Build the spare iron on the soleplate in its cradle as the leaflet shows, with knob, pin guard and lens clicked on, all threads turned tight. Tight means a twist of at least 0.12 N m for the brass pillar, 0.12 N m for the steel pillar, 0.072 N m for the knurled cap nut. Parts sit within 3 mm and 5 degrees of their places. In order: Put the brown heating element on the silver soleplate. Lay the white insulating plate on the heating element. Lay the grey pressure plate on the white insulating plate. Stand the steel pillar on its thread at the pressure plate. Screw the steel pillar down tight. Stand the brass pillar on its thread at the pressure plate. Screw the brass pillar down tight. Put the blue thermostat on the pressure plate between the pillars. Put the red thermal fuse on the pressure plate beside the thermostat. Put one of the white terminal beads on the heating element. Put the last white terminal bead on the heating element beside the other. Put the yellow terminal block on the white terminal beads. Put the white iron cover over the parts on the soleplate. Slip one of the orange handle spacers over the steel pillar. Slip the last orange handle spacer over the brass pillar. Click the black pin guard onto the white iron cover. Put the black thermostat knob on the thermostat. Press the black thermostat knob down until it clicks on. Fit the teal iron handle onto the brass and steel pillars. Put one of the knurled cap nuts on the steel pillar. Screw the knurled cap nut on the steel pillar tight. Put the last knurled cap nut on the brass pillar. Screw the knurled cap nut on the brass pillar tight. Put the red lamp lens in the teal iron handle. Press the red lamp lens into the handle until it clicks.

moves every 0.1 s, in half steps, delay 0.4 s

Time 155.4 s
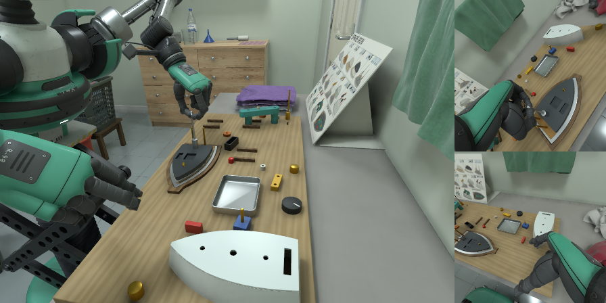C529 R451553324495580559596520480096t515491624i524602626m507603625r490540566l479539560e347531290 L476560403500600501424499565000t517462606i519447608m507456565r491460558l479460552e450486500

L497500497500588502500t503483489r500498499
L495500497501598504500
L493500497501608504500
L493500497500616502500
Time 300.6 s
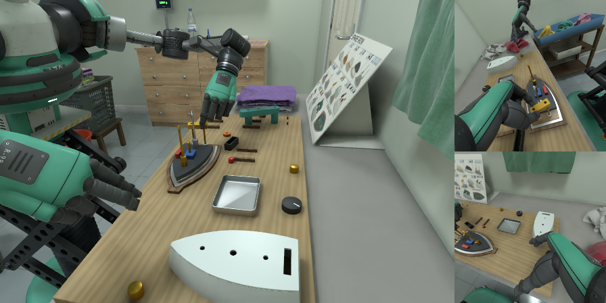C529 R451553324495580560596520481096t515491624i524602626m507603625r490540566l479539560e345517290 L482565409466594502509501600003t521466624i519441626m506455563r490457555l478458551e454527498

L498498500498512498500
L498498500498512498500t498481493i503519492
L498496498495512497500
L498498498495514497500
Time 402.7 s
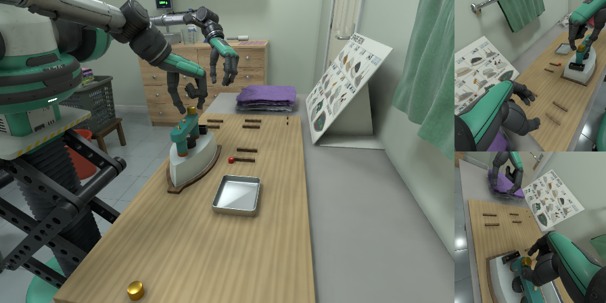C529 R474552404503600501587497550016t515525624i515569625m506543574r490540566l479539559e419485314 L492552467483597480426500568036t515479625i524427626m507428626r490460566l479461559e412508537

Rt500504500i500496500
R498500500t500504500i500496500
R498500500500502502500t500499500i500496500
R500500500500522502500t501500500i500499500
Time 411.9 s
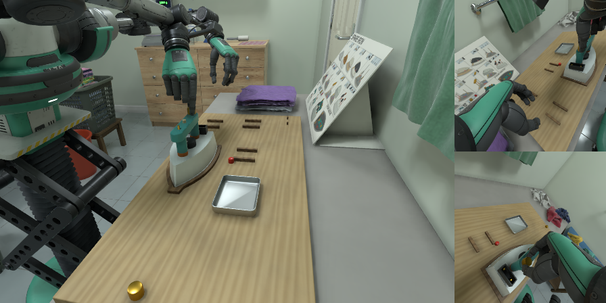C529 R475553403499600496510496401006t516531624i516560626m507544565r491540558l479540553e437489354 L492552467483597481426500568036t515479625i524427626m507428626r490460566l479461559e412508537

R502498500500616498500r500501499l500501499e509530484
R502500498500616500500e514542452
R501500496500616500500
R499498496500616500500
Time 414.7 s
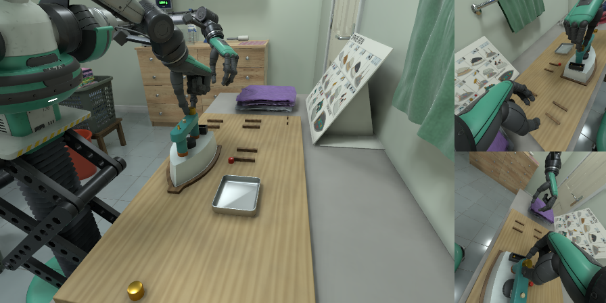C529 R474553404500600502542498591011t514527625i516560626m507545563r490542556l478542551e416465326 L492552467483597480426501568036t515479625i524427626m507428626r490460566l479461559e412508537

R496502501500382502500t500503500i500501500r500500503l501499506
R498502500500382500500m499500503r500500502e544528613
R498500500500382500500m500500502l501499504
R496500501500382500500i500499500m500500502r500500502l500500502e521528602
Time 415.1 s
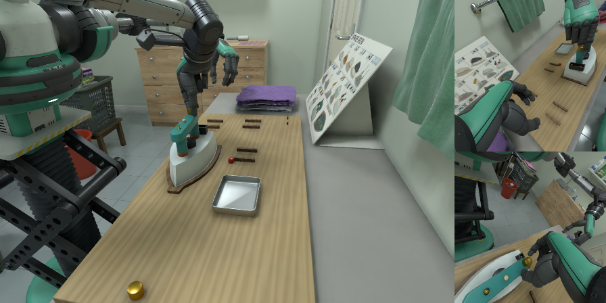C529 R474553403498600502463497593020t515522624i515568625m507545567r490540559l478541552e428487326 L492552467483597481426500568036t515479625i524427626m507428626r490460566l479461559e412508537

R497500503498382500500r500500502
R498500502498384498500m500500502r500500502l500500501e497468589
R498498502498384498500r500500502e487444569
R500496500498382498500
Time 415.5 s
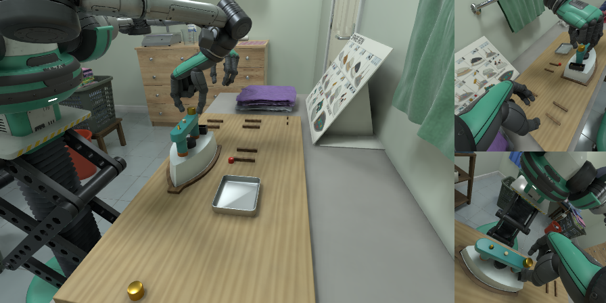C529 R474553403496600501402496521017t515524624i515570625m506544572r490540563l479539558e437494347 L492552467483597481426500568036t515479625i524427626m507428626r490460566l479461559e412508537

R498498498500382500500e494476501
R500500498500384498500e499494469
R502500498500384498500e503508450
R502498500502384498500e501506438
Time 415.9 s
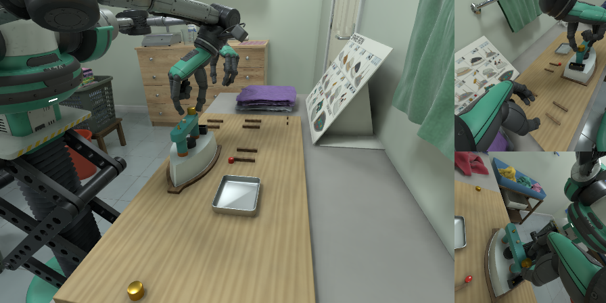C529 R474553403496600498420496440017t515524624i515569625m506543574r490540565l479539559e437491364 L492552467483597480426500568036t515479625i524427626m507428626r490460566l479461559e412508537

R501498504502384498500e489470441
R503496503502384498500
R500498500500384500500
R498500498500384500500
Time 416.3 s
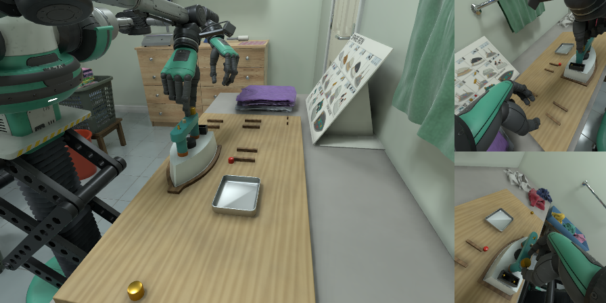C529 R474553402498600496495496400017t515524624i515569625m506543574r490540566l479539560e437489359 L492552467483597480426500568036t515479625i524427626m507428626r490460566l479461559e412508537

R500500500500384500500
R500498502502386500500
R500498502502386500500
R498500500502388500500
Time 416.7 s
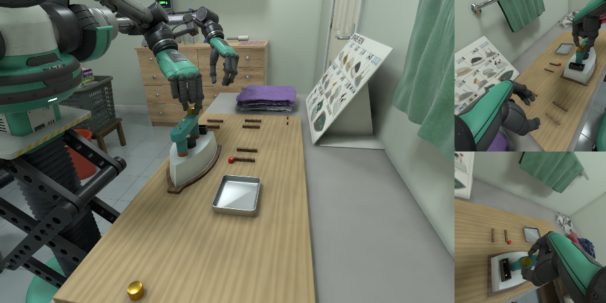C529 R475553403501600497573497431017t515524624i515569625m506543574r490540566l479539560e433482345 L492552467483596480426501568036t515479625i524427626m507428626r490460566l479461559e412508537

R500500498502396500500
R502500498502430500500
R504500499502472500500
R502500502
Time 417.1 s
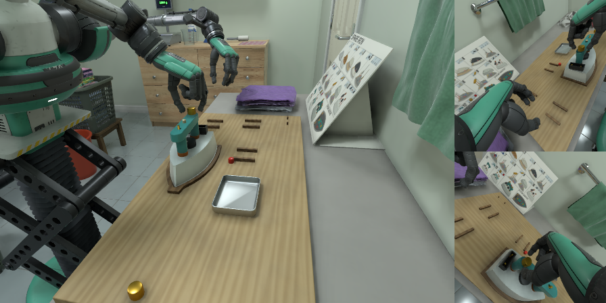C529 R474553404502600499599498510017t515524624i515569625m506543574r490540566l479539560e425482324 L492552467483597480426500568036t515479625i524427626m507428626r490460566l479461559e412508537

hold
Rt500501500i500499500
R500502498t500504500i500496500
hold
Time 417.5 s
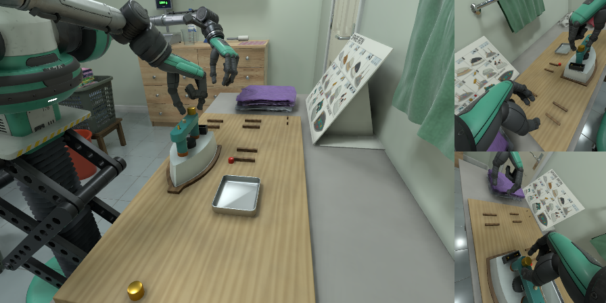C529 R474553404502600501587497550017t515525624i515569625m506543574r490540566l479539560e419486314 L492552467483597480426500568036t515479625i524427626m507428626r490460566l479461559e412508537

R498502500t500504500i500496500
Rt500504500i500495500
Rt500504500
R500500500500502500500t500504500i500495500
R500500500500522500500t500501500i500498500
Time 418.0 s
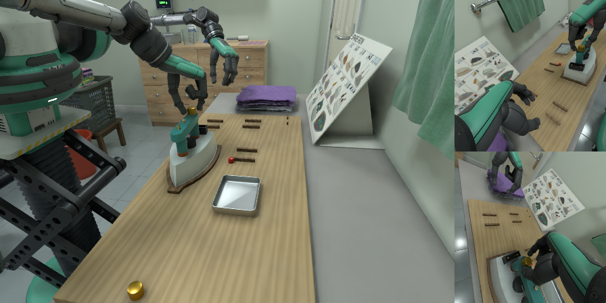C529 R474553404502600501587498549013t515527624i515567625m506543574r490540566l479539560e419487314 L492552467483597480426500568036t515479625i524427626m507428626r490460566l479461559e412508537

R500498500498548500500t501508497i501491497m500500499r500500499l500500499
R500498500498578500500t502514495i503485494m500500497r500500497l501500497e530476553
R500500500500600500500t502518494i503482493
R500498500500612500500t502516495m500500497r500500497
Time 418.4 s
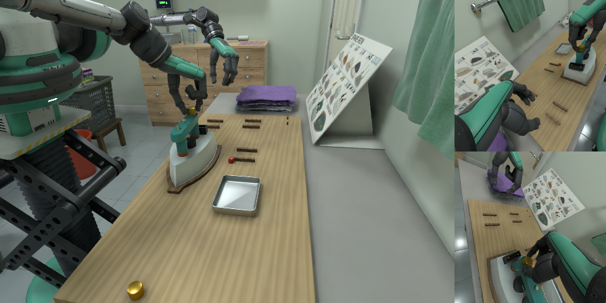C529 R474553404502600501587498549008t515530624i515563626m506544574r490540566l479539560e419487314 L492552467483597480426500568036t515479625i524427626m507428626r490460566l479461559e412508537

R500496500498618500500t502517495m500500497r500500497l500500498
R500498500496618501500m500500497l500500498
R500498500496616501500m500500497r500500497l500500498e531508604
R500498500498616500500m500500497r500500497l501501498
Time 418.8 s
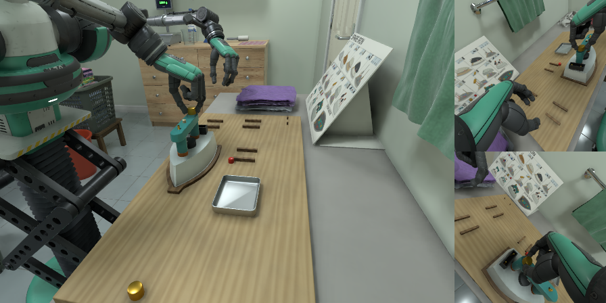C529 R475553404502600500600498498006t515532624i516561625m506544572r490540563l479539557e425483324 L492552467483597481426500568036t515479625i524427626m507428626r490460566l479461559e412508537

R500498500498618498500e525550576
R500498498498616500500m500500497r499501498l500501498e515534568
R498498498498616502500e501498567
R498498500498616500500m500500497r499501498l500501498e496488562
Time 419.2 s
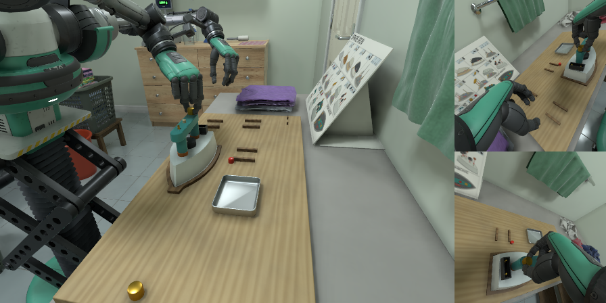C529 R475553403501600497563497423006t515531624i516561625m506544568r491540560l479539555e434484345 L492552467483597480426500568036t515479625i524427626m507428626r490460566l479461559e412508537

R498498498498616498500e498498548
R500498498500614498500e501506524
R500498498500614500500m500501499r500502499l500501499
R500498498500616500500e512544454
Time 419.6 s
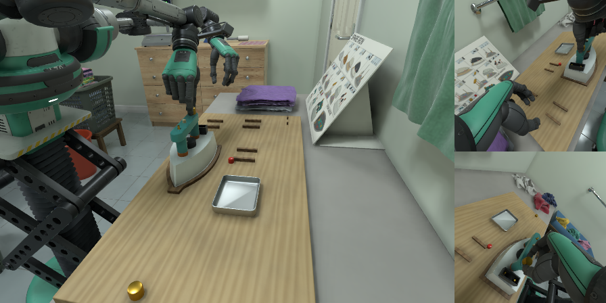C529 R475553403498600496482496402006t515532624i516561625m506544565r490541558l479540553e437489361 L492552467483597480426500568036t515479625i524427626m507428626r490460566l479461559e412508537

R499498496500616500500
R499498496500616500500
R498498498500616500500
R498496498500618500500
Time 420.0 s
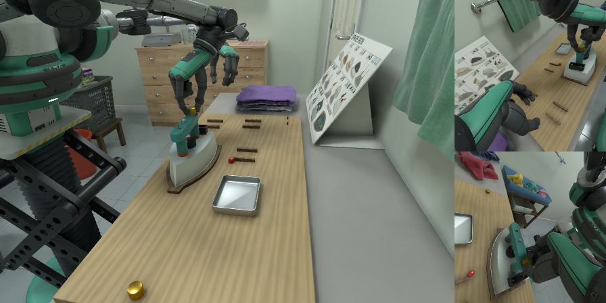C529 R475553403497600497420495441006t515532624i516561625m506544563r490541556l479541551e437491366 L492552467483597480426500568036t515479625i524427626m507428626r490460566l479461559e412508537

R498496498500618498500e462466384
R498496500500616498500
R498496500502616498500
R498496500502616498500t506517494
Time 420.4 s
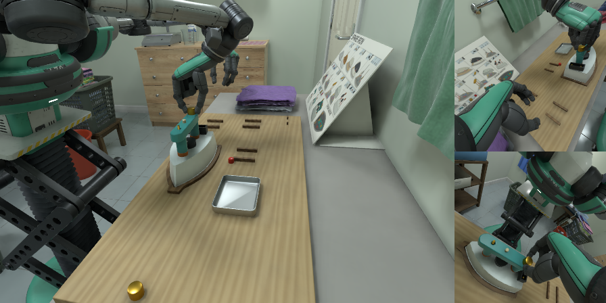C529 R475553403496600500406496533006t514532624i516561625m506545563r490543556l478542551e437494349 L492552467483597480426500568036t515479625i524427626m507428626r490460566l479461559e412508537

R496496501502616498500t510517494
R495492505500616498500t513517495i502485495e436378506
R492490508500612500500t508514496i502485495e437346574
R493492504502578498500i502491497e450382581
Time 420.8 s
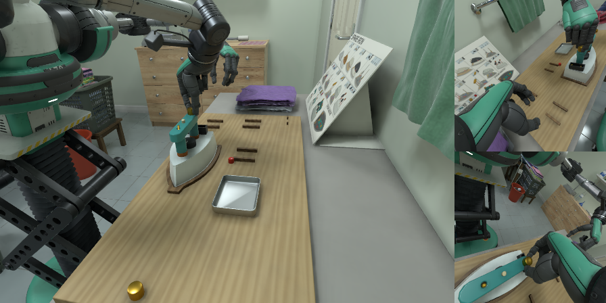C529 R475554404497600501464498593006t509532624i516561625m506545563r490543556l478542551e428487327 L492552467483597480426500568036t515479625i524427626m507428626r490460566l479461559e412508537

R494496499t504509497i501492497e475448543
R496500499500506498500i501493497e492484512
Ri501492497
Rt506508498
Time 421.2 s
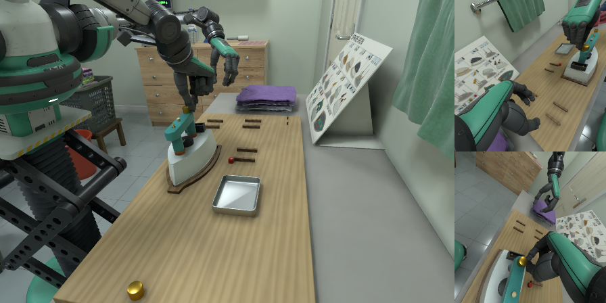C529 R475553404499600502547499588000t512541621i517551622m507545562r490543556l478542551e416464328 L492552467483597481426500568036t515479625i524427626m507428626r490460566l479461559e412508537

Rt505492504i498510503m500499509r500498507l501497506
Rt506496504m500499512r500498510l501497509
R491498498r500498509
R491496498t506498503
